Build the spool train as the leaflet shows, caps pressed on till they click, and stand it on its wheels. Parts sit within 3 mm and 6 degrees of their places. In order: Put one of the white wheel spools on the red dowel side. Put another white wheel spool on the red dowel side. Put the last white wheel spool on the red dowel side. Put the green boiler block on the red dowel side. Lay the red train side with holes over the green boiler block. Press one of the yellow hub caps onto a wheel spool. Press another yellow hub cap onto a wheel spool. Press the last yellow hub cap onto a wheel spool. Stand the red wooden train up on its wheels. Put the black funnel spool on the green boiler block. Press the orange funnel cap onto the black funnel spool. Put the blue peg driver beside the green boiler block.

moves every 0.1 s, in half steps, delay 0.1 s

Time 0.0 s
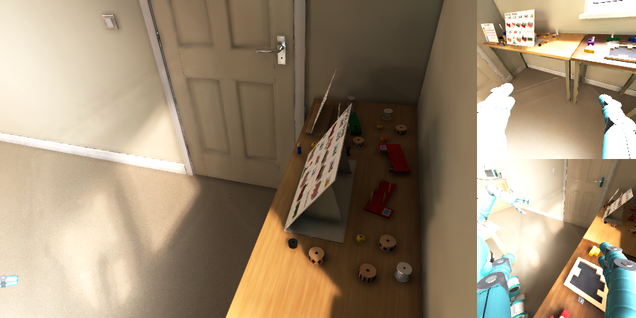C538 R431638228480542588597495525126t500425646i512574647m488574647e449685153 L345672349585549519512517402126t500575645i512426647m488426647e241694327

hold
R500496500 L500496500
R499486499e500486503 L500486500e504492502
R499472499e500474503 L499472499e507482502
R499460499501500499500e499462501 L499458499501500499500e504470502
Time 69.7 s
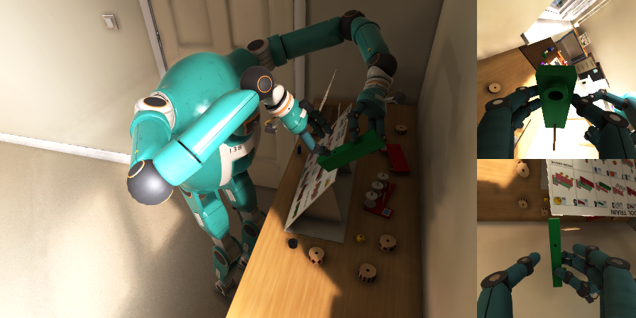C538 R540623421565575508510481598049t500466646i512532647m488532647e444610381 L563627422461544419434425491040t500528645i512471646m488471646e583598544

R510512500
R504506499
hold
hold
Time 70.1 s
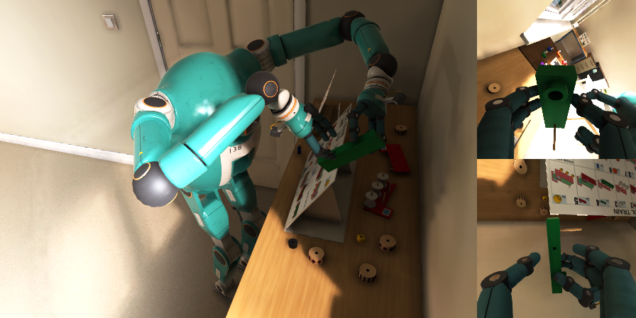C538 R543625422565575508510481598049t500466646i512532647m488532647e446612381 L563627422461543419434425491040t500528645i512471646m488471646e583599544

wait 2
R506512498t500505500i500495500m500494500 Lt500474491m500523493
R512524499501500502500
R517528500t500506500i500495500m500494500
R516522501t500506500i500495500m500494500
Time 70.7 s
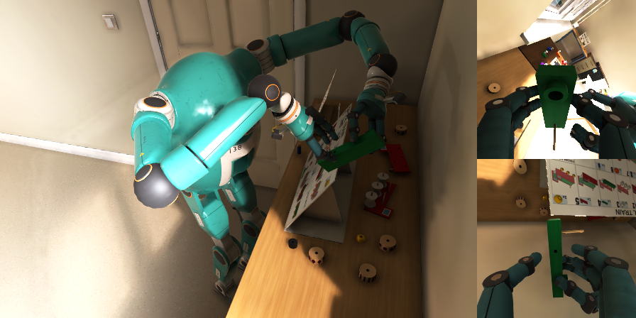C538 R544628421565575508510481598042t500469646i512529647m488529647e447613381 L563627422461543419434425491040t500528645i512471646m488471646e583599544

R510514503t500506500i500495500m500494500
Rt500506500i500495500m500494500
R500500500t500506500i500495500m500494500
Rt500506500i500495500m500494500
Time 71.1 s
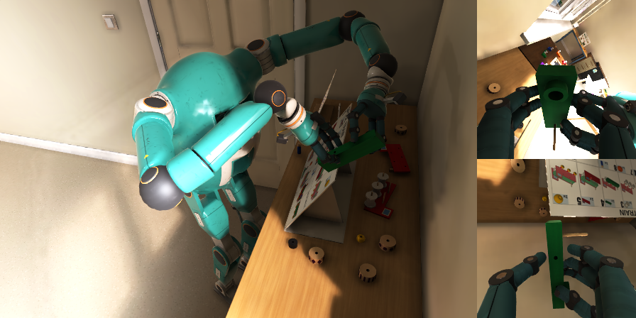C538 R546631422565576508511481598029t500476646i512524647m488522647e449615381 L563627422461543419434425491040t500528645i512471646m488471646e583599544

Rt500506500i500495500m500494500
Rt500506500i500495500m500494500
Rt500500499i500495500m500499499
Rt500502499i500499500m500497499
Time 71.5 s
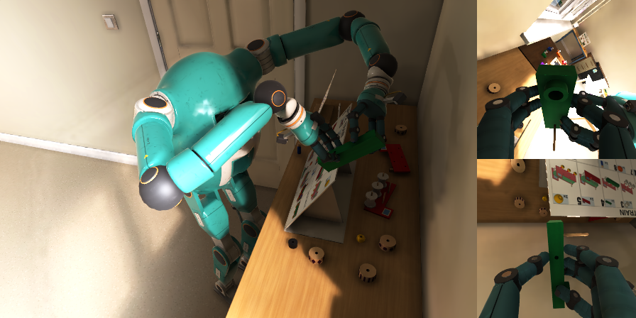C538 R546631422565576508511481598019t500482646i512519647m488518648e448615381 L563627422461543419434425491040t500528645i512471646m488471646e583599544

Rt500513495i500493497m500489496
Rt500524490i500486494m500482493
Rt500530485i500480491m500476489
Rt500528485
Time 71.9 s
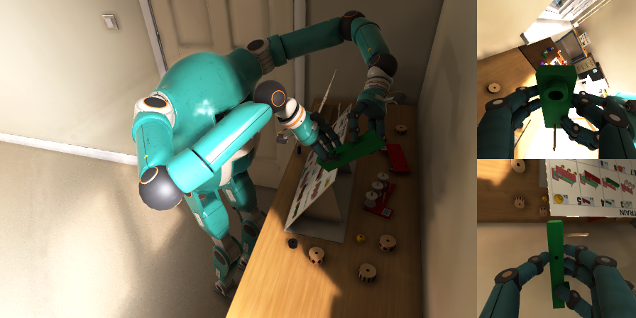C538 R546631422565576508511481598017t500483646i512517646m488517647e448615381 L563627422461543419434425491040t500528645i512471646m488471646e583599544

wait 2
Rt500527486 Lt500487496i500511497m500512497
Lt500500501i500501500m500501500
Lt500501500i500499500m500499500
Lt500502500i500497500m500497500
Lt500503499i500496500m500496500
